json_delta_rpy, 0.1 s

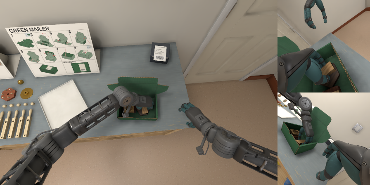R 348 -229 945, 21 8 -97, 88 41 22, 60, tips 15 10 124, 21 84 126, 4 84 125, -12 85 122. L 420 -34 849, 0 0 -100, -12 99 0, 32, tips 16 -22 124, 21 -69 125, 4 -69 125, -13 -64 120. Base. Head 0 69. Camera 216 0 1616, 36 0 -93, 0 -100 0

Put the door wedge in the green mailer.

{"left": {"grip": 0.43, "index": {"index_x": -0.1, "index_y": -1.1, "index_z": 0.0}, "ring": {"ring_x": 0.6, "ring_y": -3.7, "ring_z": 0.5}}}
